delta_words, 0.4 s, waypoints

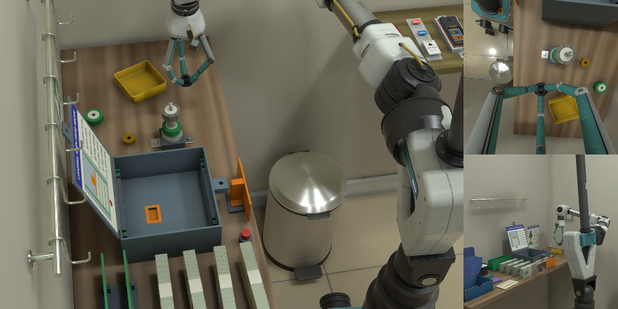R -64 1152 1191, 0 100 0, -97 0 25, 16, tips 0 -13 198, 13 7 198, -13 8 199. Base. Camera 1276, 3 77 64, 100 -4 0

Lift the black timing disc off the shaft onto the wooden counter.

R right 4 down 92 away 11 tipaway 0 close 15t500509497i488493495m512493496 B500500500
